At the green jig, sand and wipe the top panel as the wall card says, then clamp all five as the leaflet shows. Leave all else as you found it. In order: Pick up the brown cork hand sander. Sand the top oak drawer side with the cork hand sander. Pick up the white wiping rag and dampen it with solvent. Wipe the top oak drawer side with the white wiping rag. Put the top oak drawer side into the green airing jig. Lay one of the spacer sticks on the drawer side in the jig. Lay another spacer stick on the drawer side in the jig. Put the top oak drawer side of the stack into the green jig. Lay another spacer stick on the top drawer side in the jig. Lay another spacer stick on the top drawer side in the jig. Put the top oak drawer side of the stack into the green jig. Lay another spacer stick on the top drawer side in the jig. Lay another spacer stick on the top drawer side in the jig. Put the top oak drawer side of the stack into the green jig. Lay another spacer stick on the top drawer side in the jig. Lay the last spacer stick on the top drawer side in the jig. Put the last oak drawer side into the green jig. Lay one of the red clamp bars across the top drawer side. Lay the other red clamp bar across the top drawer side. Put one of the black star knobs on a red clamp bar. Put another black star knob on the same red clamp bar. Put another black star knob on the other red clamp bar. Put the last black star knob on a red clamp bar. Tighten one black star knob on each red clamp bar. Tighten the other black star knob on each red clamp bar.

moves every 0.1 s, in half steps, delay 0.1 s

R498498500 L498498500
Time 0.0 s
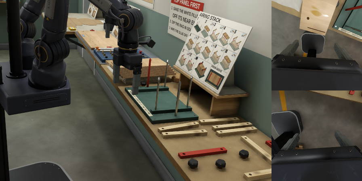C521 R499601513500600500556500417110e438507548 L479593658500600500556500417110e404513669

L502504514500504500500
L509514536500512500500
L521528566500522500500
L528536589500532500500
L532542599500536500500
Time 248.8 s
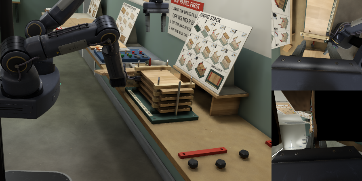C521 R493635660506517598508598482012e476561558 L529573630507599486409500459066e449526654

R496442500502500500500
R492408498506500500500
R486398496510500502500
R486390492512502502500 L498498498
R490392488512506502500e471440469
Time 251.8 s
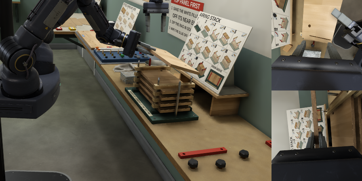C521 R528589600595526485473596492012e444519561 L529573630507599486409500459066e449526654

R487512540
R485522548498502494500
R489528536
R494532520
R498532506
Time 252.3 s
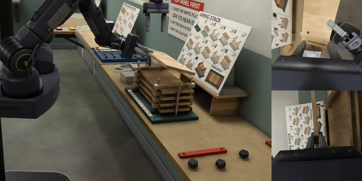C521 R526596609596523483475597491012e447525571 L529573630507599486409500459066e449526654

R500532498
R500534498500500496500
R500530500500500494500
R500524500502500490500
R498520498502500486500
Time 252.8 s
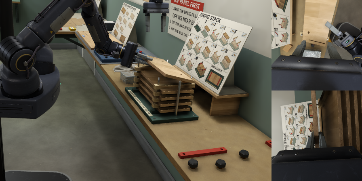C521 R527604609596521483477597492012e449530575 L529573630507599486409500459066e449526654

R498520498504500484500
R498518498504500484500
R498516498504500484500
R498518498504500484500
R496516498504500484500
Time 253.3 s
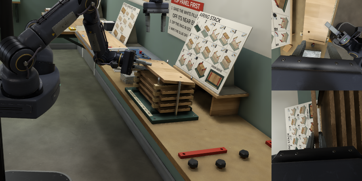C521 R527610609598509483490599496012e452537581 L529573630507599486409500459066e449526654

R498510498
hold
R498496498500500496500
hold
hold
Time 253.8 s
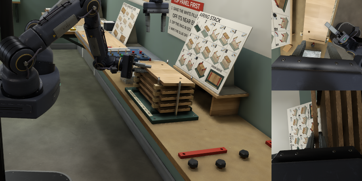C521 R526612609599504483495600498012e454541584 L529573630507599486409500459066e449526654

R498498498500500500523
hold
hold
hold
hold
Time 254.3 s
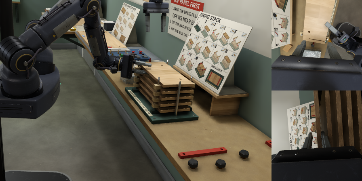C521 R527612609599504483495600498035e454541584 L529573630507599486409500459066e449526654

hold
hold
hold
R474500503 L482506518500488502500
R452498507500498500500 L463514539502478504500
R434496509500492500500 L441520565502466504500
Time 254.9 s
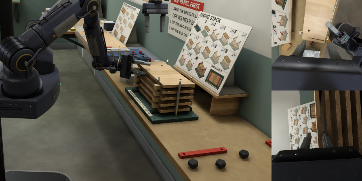C521 R524612609599504484495600498035e453540584 L527574632506599487411500454066e448526655

R434490501500482500500 L428528579502458504500
R452468477500464500500 L422532588504452504500
R479446452500448500500 L422532588504452506500
R507440436494442504500 L420532586504452506500
R529448435484446512500 L418534588504452506500
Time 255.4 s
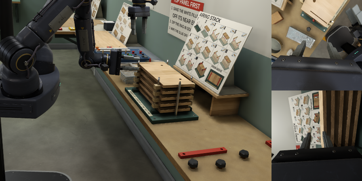C521 R513604604599505513496600496035e448529576 L508582654507599492436498423066e429515666

R559466443470464517500 L418534590504452506500
R579484450458482521500 L418534590504452506500
R587490446450488523500e467470449 L418534592504450506500
R575492436450490523515 L420532588504452506500
R564490415450490523500 L420532586504454506500
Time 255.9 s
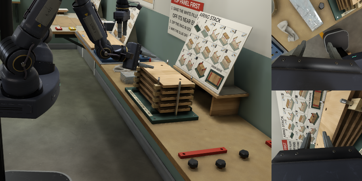C521 R532598588589533531482589458035e440514548 L485593680504600498479498402066e409510672

R548492401449488525500 L426528579504458506500
R534494387451486525500 L443522561502466506500
R524496378453486527500 L459514541502476504500
R511498372455486529500 L480506520502488502500
R499498364455486529500 L492502506
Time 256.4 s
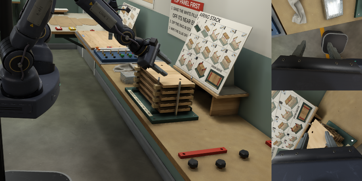C521 R541597559575563520473557422050e436512531 L473598694500600500506500400066e403509673

R485500362459484531500
R475502361463482531500 L498498500500500500500
R463502367467482531500
R455504371471482533500
R445504373475482536500
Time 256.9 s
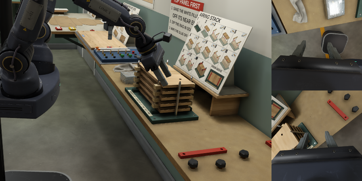C521 R536597527555584507475524406050e433514517 L472598694500600500506500400066e403509673

R437504373477480536500
R430504381481478536500
R422504384485478536500
R416506388491478536500
R414508396495476536500
